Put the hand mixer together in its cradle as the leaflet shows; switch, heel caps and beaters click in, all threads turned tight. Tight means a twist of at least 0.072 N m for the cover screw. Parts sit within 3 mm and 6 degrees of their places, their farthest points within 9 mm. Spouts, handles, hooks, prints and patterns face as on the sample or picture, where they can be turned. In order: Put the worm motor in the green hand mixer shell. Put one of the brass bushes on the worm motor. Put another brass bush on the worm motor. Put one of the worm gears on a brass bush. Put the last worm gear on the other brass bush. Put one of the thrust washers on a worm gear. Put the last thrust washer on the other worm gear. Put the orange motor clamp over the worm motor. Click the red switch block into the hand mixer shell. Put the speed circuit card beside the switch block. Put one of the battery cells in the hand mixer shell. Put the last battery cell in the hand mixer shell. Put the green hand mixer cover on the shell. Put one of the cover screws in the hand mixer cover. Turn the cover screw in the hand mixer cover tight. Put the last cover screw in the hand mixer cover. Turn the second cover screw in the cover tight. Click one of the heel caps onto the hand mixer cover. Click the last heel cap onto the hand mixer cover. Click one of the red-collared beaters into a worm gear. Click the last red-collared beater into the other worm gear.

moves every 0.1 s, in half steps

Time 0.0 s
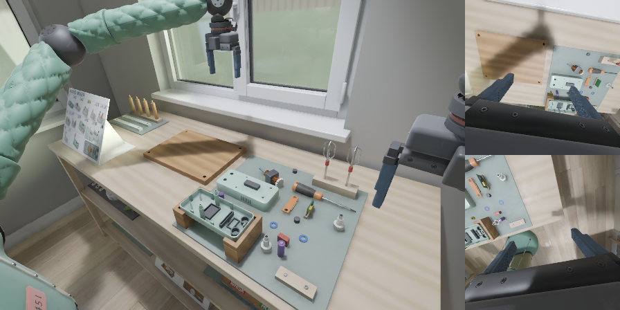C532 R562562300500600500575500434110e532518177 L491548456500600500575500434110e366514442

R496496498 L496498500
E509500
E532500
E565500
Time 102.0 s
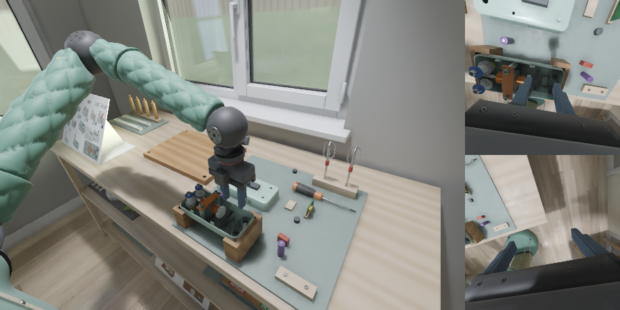C532 R580562283500600500575500434110e550517161 L496607360500600500578500437043e397519426

L595528463501508498500e615524473
L595528463499508497500e609528470
L589532467499506497500e601530469
L578536470501504498500
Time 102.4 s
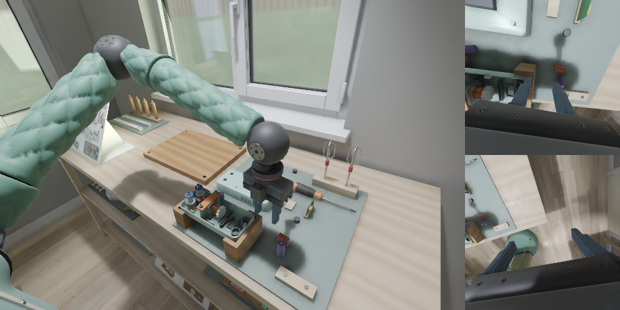C532 R580562284500600500575500434110e550517161 L516614352500600500574500433043e418523420

L556540479501504498500
L533542488
L513534496
L503520499
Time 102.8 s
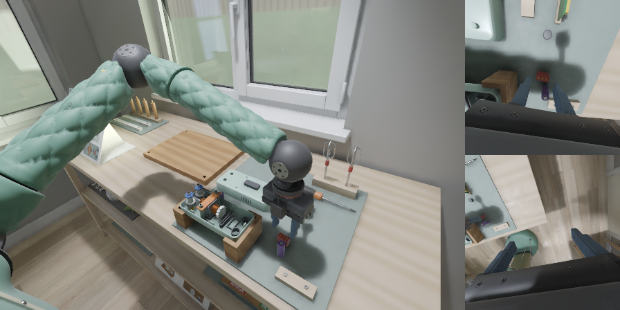C532 R580562284500600500575500434110e550517161 L527623348500600500573500432043e428529417

L498510499
hold
hold
hold
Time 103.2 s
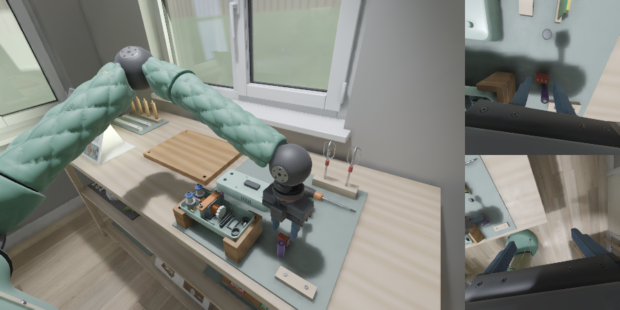C532 R580562284500600500575500434110e550517161 L528625348500600500573500432043e429530417

hold
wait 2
L496506500
L496514500e512512499
L497524501e517516497
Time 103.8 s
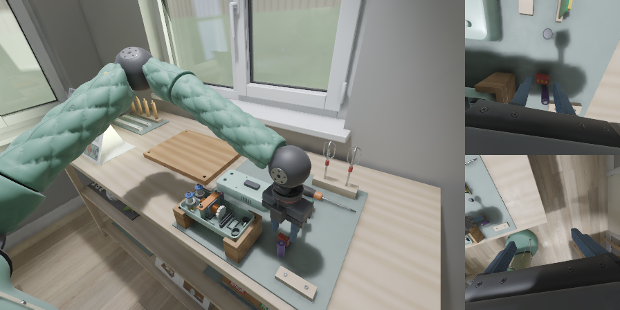C532 R580562284500600500575500434110e550517161 L527627348500600500573500432043e429530417

L497526501500498500500e515520501
L497522501e512522504
L497514501e511518501
Le509512500
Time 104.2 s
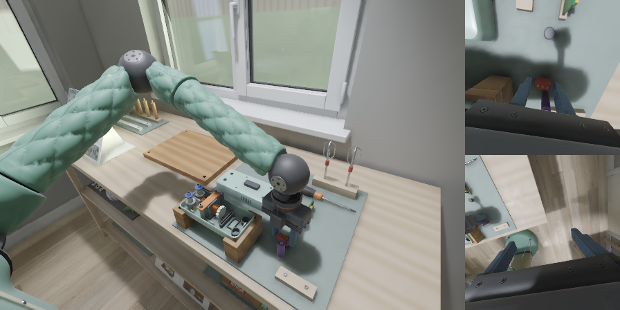C532 R580562284500600500575500434110e550517161 L527632349500600500574500432043e431532417

hold
hold
hold
L497498501500500500460
L498498499500500500460
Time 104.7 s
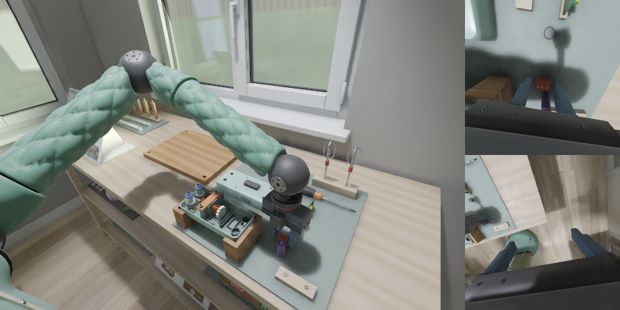C532 R580562284500600500575500434110e550517161 L527632349500600500574500432043e431533417

L496498498500500500460
L496496498498500499471
hold
L497498501500500500500
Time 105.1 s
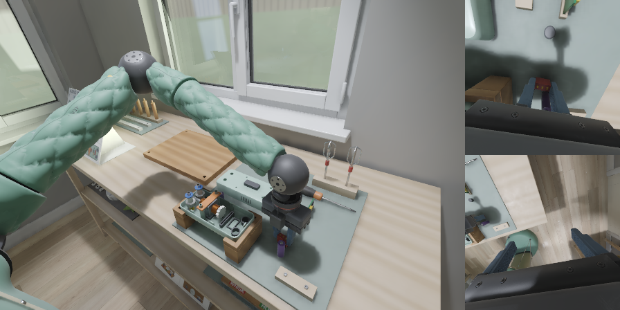C532 R580562284500600500575500434110e550517161 L527632349500600499574499432029e430533418

hold
hold
hold
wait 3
L498484499500504500500
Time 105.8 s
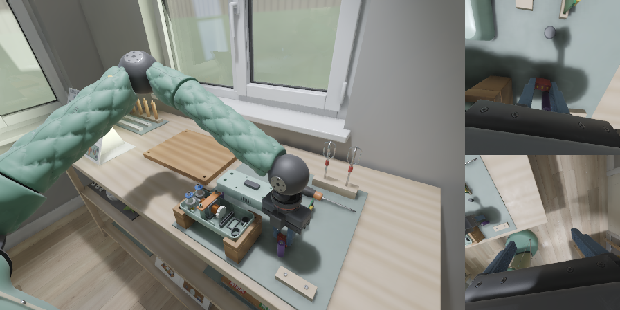C532 R580562284500600500575500434110e550517161 L527632349500600500574500432029e431533418

L497468501500512500500
L490442502500532500500e487490503
L479426503500552500500e476486508
L457416505500576500500e458492521
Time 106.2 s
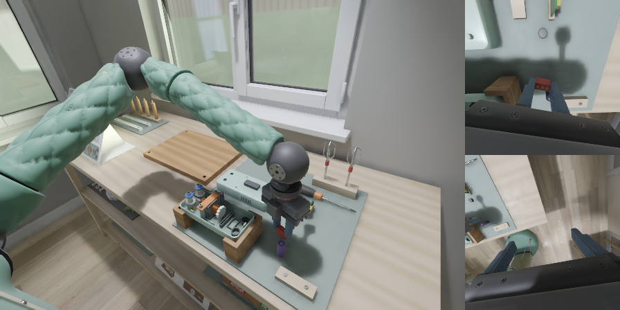C532 R580562284500600500575500434110e550517161 L526625349500600500562500421029e426530419

L434420511500592500500e441502533
L416436515500602500500e429512542
L406454517500602500500e423522546
L400470516500598500500e424528544
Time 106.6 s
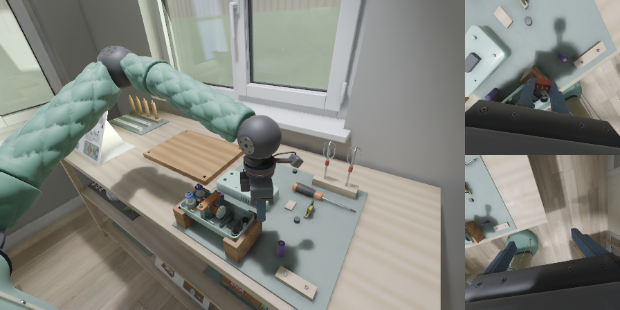C532 R580562284500600500575500434110e550517161 L510609352501600500490500400029e410530427

L406488513500586500500e428532540
L429512511500566500500e454536528
L454534506500546500500
L479536503499526502500
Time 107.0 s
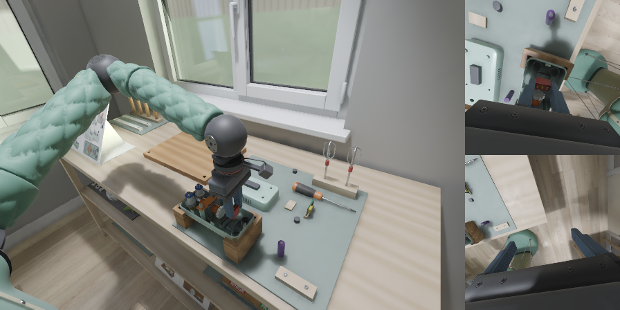C532 R580562284500600500575500434110e550517161 L495611354501600499444500417029e398536434

L493524501
L498512499
L498504499
hold
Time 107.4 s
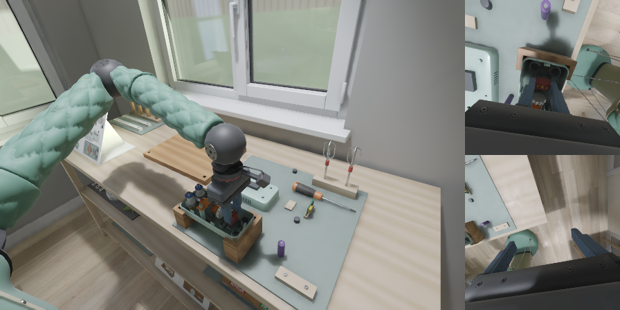C532 R580562284500600500575500434110e550517161 L494615354500600499441499420029e399539434

hold
hold
hold
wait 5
L498500499503500499500
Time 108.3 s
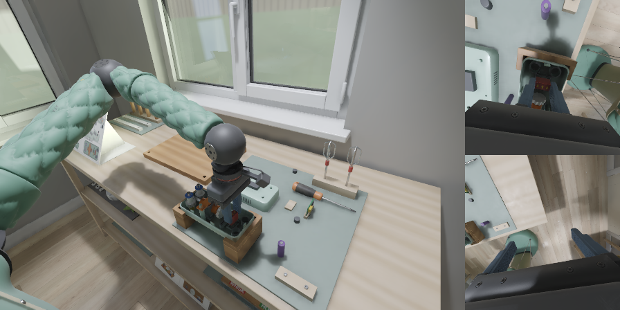C532 R580562284500600500575500434110e550517161 L494615354501600499441499419029e399539434

L499502497504500500500
L499504497
L498506499
L496510500
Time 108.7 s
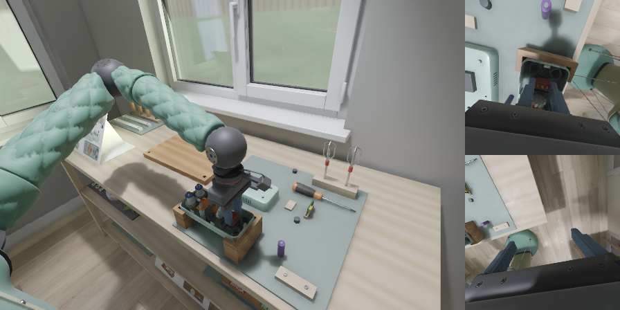C532 R580562284500600500575500434110e550517161 L495616354500600501441501419029e400539434

L496510500
L498510499
L498508499
L498508499
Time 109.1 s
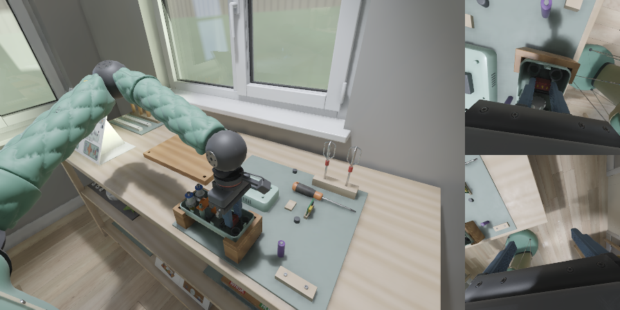C532 R580562284500600500575500434110e550517161 L495618354500600501441501419029e400540434

L498514499
L498518499
L497524501
L498526499
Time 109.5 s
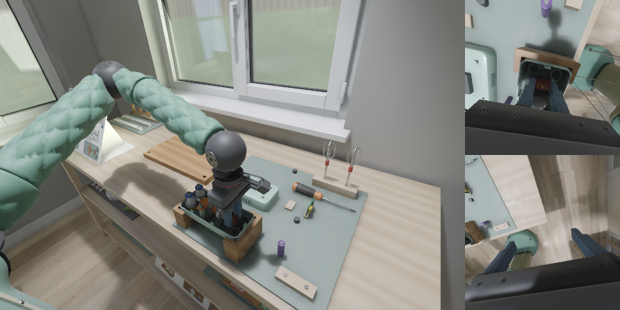C532 R580562284500600500575500434110e550517161 L494618354500600501441501419029e400541435

L498498499
hold
hold
hold
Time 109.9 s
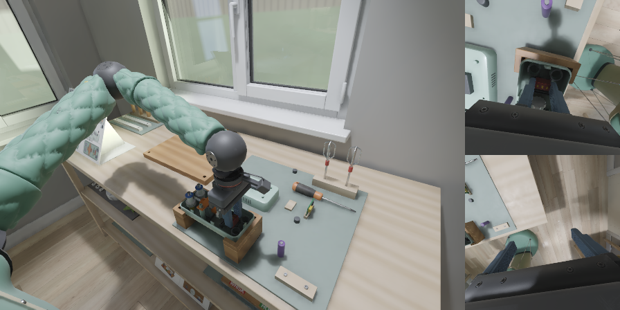C532 R580562284500600500575500434110e550517161 L495618354500600501441501419029e400541435

hold
hold
L498498499500500500510
L499498497500500500508
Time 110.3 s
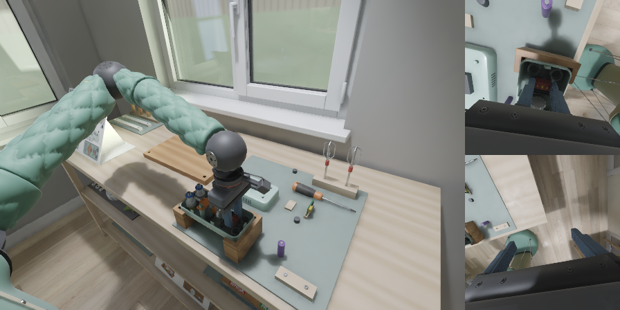C532 R580562284500600500575500434110e550517161 L495618354500600501441501419039e400541435

hold
hold
hold
hold
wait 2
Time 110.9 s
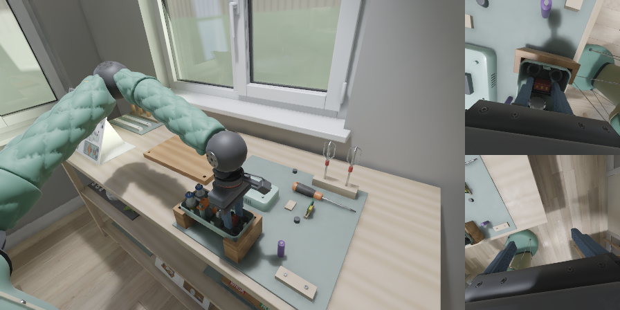C532 R580562284500600500575500434110e550517161 L495618354500600501441501419037e401541434

L497486501
L497470501
L500448500501496498500
L510436503501490498500e502468487
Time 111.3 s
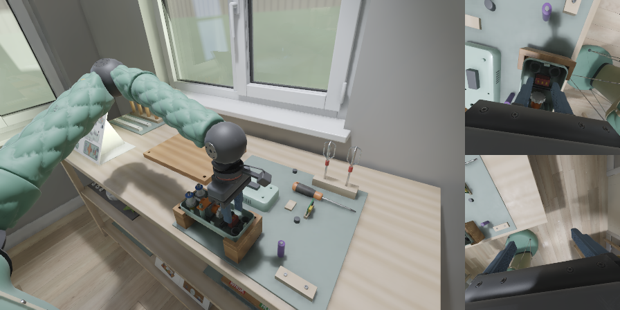C532 R580562284500600500575500434110e550517161 L495611354501600501442501418037e400538434

L544450516500468500500e524472483
L579480529500446500500e551486479
L598506536500430500500e566498475
L600514537498418499500e568498472
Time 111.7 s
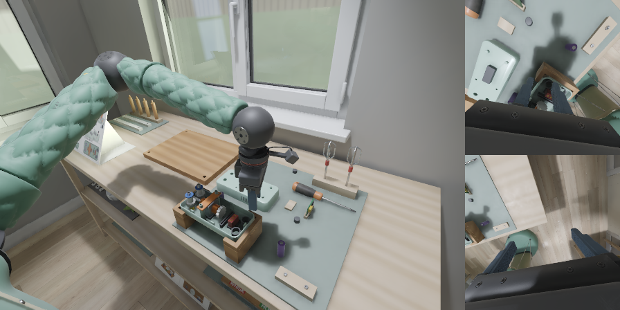C532 R580562284500600500575500434110e550517161 L512608360500600501479501402037e407533430

L596514536499412497500e568500472
L596512536501410498500e572500469
L597514534501410498500e574502466
L599516535499412497500e575506464
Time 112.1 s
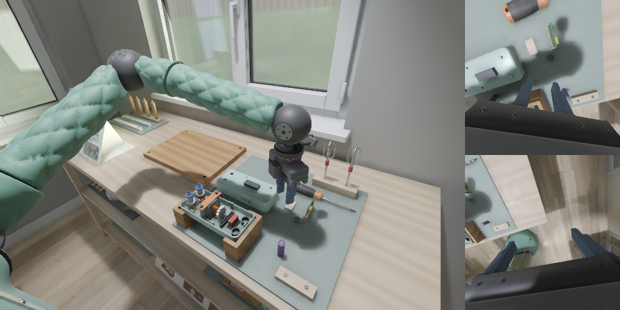C532 R580562284500600500575500434110e550517161 L530611366499600501536501407037e420532423

L595518535499422497500e572512465
L587520533501432498500
L564524524501450498500
L544528516501466498500
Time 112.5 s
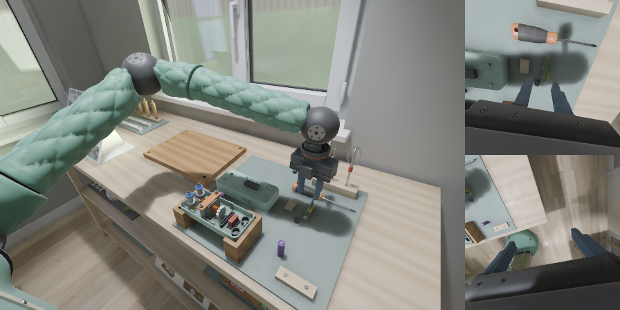C532 R580562284500600500575500434110e550517161 L549616373499600500576500435037e432534417

L521526508501482498500
L505520503
L497510501
hold
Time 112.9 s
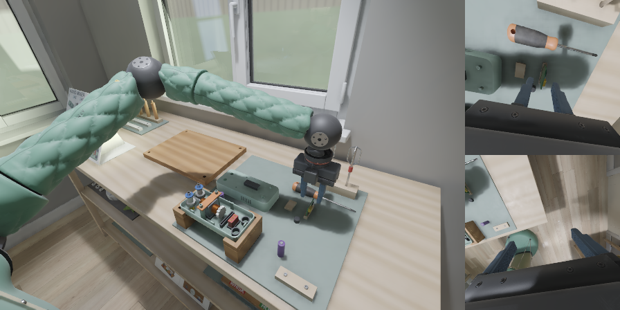C532 R580562284500600500575500434110e550517161 L551621374500600500581500441037e435537416

L498498499
hold
hold
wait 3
L496496500
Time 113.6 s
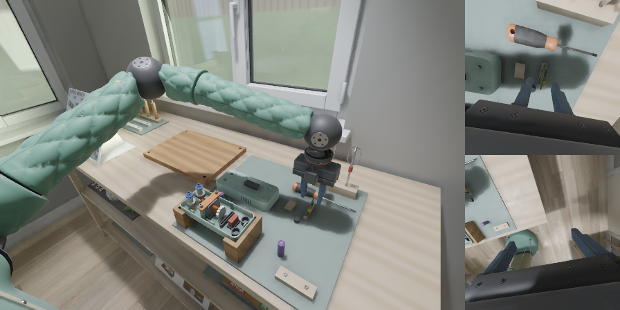C532 R580562284500600500575500434110e550517161 L552621374500600500581500441037e435537416

hold
hold
hold
L498502499500500500479
L500510500
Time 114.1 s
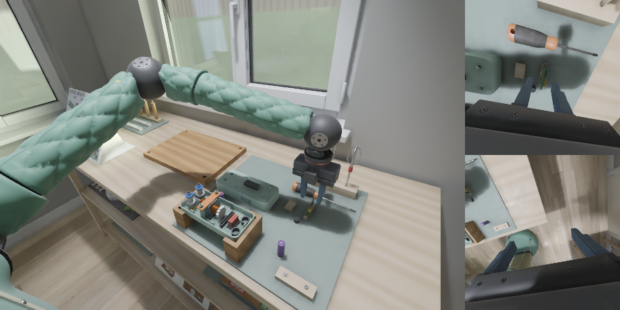C532 R580562284500600500575500434110e550517161 L551622374500600500580500441036e435537416

L500518500e515516497
L497522501e514518498
L497518501e513516497
L497512501
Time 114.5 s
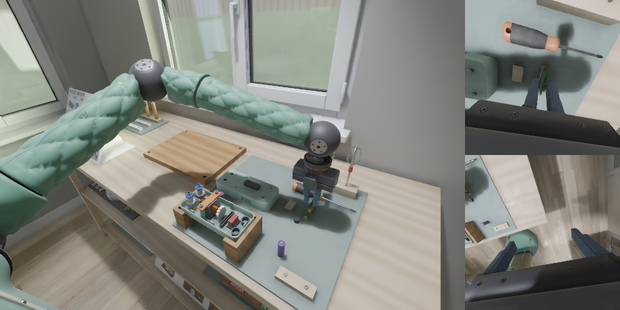C532 R580562284500600500575500434110e550517161 L552626374500600500581500441016e436538417

hold
hold
hold
L496498498498500499484
hold
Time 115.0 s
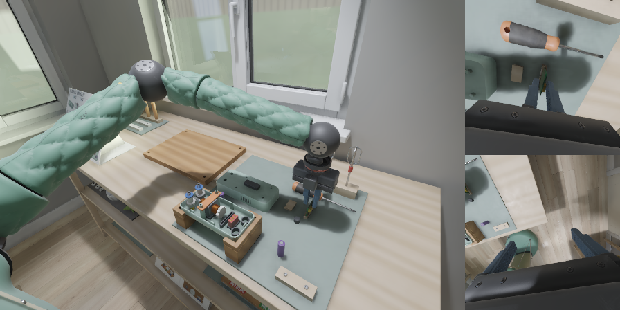C532 R580562284500600500575500434110e550517161 L552627374500600500581500441016e436539417

hold
hold
hold
hold
hold
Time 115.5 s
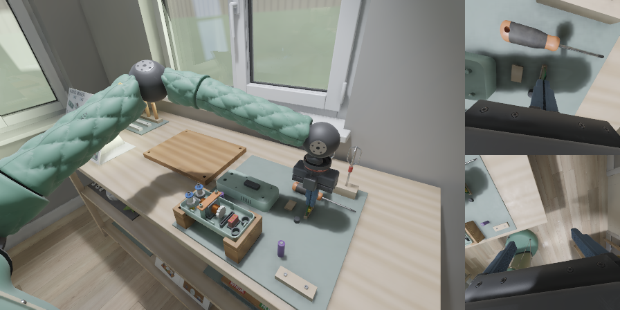C532 R580562284500600500575500434110e550517161 L552627374500600500581500441002e436539417

hold
hold
hold
L497482501
L497466501
